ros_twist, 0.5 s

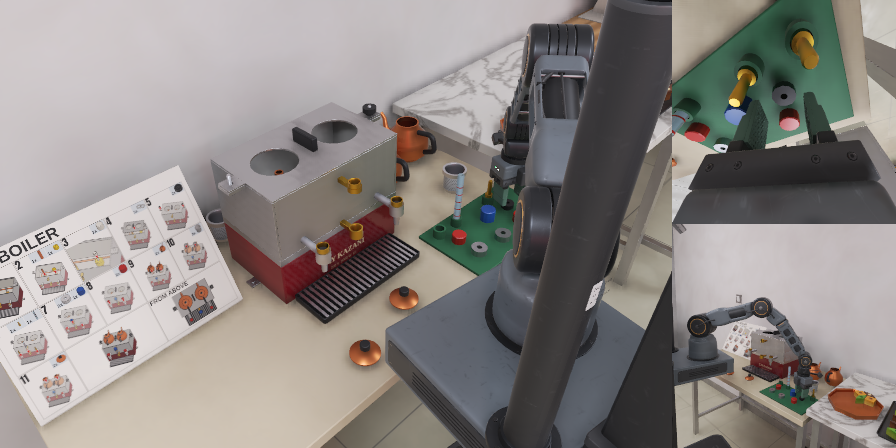R 436 -367 783, -1 0 -100, -20 -98 0, 46. Base. Camera -268 540 1604, 66 -40 -63, -55 -83 -5

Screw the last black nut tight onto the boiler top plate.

twist: {linear: {x: 0.003, y: -0.002, z: -0.056}, angular: {x: 0.00, y: 0.00, z: 0.00}}
gripper: {position: 0.046}
cmd_vel: {linear: {x: 0.000, y: 0.000}, angular: {z: 0.000}}
